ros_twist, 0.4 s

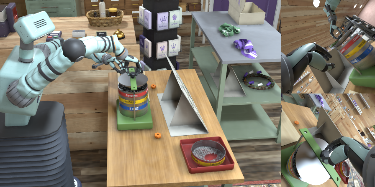R 554 26 1048, 0 -1 -100, 97 26 0, 23, tips 13 22 104, 18 59 105, 4 58 105. L 500 230 965, 55 -61 -57, -38 43 -82, 19, tips 12 -24 104, 18 -55 105, 4 -55 105. Base. Camera 487 -1530 1847, 6 86 -51, 100 -7 -1

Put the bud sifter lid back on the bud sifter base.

right_twist: {linear: {x: 0.001, y: 0.007, z: -0.018}, angular: {x: 0.00, y: 0.00, z: 0.00}}
right_gripper: {position: 0.009}
right_thumb: {thumb_x: 0.000, thumb_y: 0.000, thumb_z: 0.000}
right_index: {index_x: 0.000, index_y: 0.000, index_z: 0.000}
right_middle: {middle_x: 0.000, middle_y: 0.000, middle_z: 0.000}
left_twist: {linear: {x: 0.000, y: 0.000, z: 0.000}, angular: {x: 0.00, y: 0.00, z: 0.00}}
left_gripper: {position: 0.020}
left_thumb: {thumb_x: 0.000, thumb_y: 0.000, thumb_z: 0.000}
left_index: {index_x: 0.000, index_y: 0.000, index_z: 0.000}
left_middle: {middle_x: 0.000, middle_y: 0.000, middle_z: 0.000}
cmd_vel: {linear: {x: 0.000, y: 0.000}, angular: {z: 0.000}}
